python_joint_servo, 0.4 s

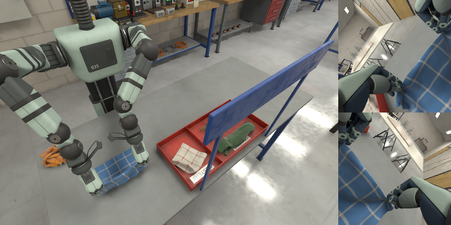R joints 118 20 13 99 10 13 -21, 558 -237 88, -6 0 -100, 100 5 -6, 0, tips 12 36 105, 18 42 105, 4 41 106, -11 38 102. L joints 103 -12 48 73 46 10 -5, 556 -62 89, -6 0 -100, -99 8 6, 0, tips 13 -36 106, 18 -46 106, 2 -40 106, -11 -38 102. Torso joints 835. Base. Camera 922 -155 770, -58 39 -72, 57 82 -1
right.servo_j([2.066, 0.351, 0.227, 1.727, 0.178, 0.231, -0.366])
right.gripper.move(0.000)
right.move_thumb(0.012, 0.036, 0.105)
right.move_index(0.018, 0.042, 0.105)
right.move_middle(0.004, 0.041, 0.106)
right.move_ring(-0.011, 0.038, 0.102)
left.servo_j([1.792, -0.208, 0.832, 1.281, 0.796, 0.170, -0.079])
left.gripper.move(0.000)
left.move_thumb(0.013, -0.036, 0.106)
left.move_index(0.018, -0.046, 0.106)
left.move_middle(0.002, -0.040, 0.106)
left.move_ring(-0.011, -0.038, 0.102)
torso.move(0.835)
base.move(0.000, 0.000, 0.000)

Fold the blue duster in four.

right.servo_j([1.986, 0.332, 0.236, 1.620, 0.153, 0.218, -0.374])
right.move_thumb(0.017, 0.066, 0.089)
right.move_index(0.016, 0.025, 0.097)
right.move_middle(0.004, 0.031, 0.100)
left.servo_j([1.724, -0.240, 0.784, 1.158, 0.747, 0.159, -0.129])
left.move_thumb(0.017, -0.070, 0.088)
left.move_index(0.016, -0.025, 0.097)
left.move_middle(0.005, -0.030, 0.100)
left.move_ring(-0.011, -0.039, 0.102)
